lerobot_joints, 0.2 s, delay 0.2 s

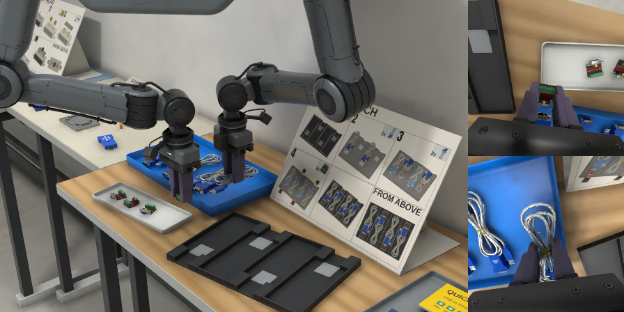R joints -2 18 -44 98 -63 -77 -31, 229 -64 921, -1 1 -100, -65 -76 0, 24. L joints -10 25 -72 108 13 -81 22, 106 31 927, 0 0 -100, 62 78 0, 25. Torso joints 694. Base. Camera -1198 -392 1645, 89 20 -42, 21 -98 -3
{"right_j1.pos": -1.9, "right_j2.pos": 17.8, "right_j3.pos": -44.2, "right_j4.pos": 97.9, "right_j5.pos": -62.8, "right_j6.pos": -76.7, "right_j7.pos": -31.3, "right_grip.pos": 25, "left_j1.pos": -9.9, "left_j2.pos": 25.0, "left_j3.pos": -72.0, "left_j4.pos": 108.2, "left_j5.pos": 13.1, "left_j6.pos": -81.4, "left_j7.pos": 22.4, "left_grip.pos": 27, "t1.pos": 694.1, "forward.pos": 0.0, "left.pos": 0.0, "turn_left.pos": 0.0}

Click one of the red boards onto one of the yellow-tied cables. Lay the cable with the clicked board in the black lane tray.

{"right_j1.pos": -1.9, "right_j2.pos": 17.8, "right_j3.pos": -44.1, "right_j4.pos": 97.9, "right_j5.pos": -62.8, "right_j6.pos": -76.7, "right_j7.pos": -31.3, "right_grip.pos": 0, "left_j1.pos": -10.5, "left_j2.pos": 23.7, "left_j3.pos": -70.1, "left_j4.pos": 107.5, "left_j5.pos": 12.0, "left_j6.pos": -81.4, "left_j7.pos": 21.1, "left_grip.pos": 0, "t1.pos": 694.2, "forward.pos": 0.1, "left.pos": 0.0, "turn_left.pos": 0.0}
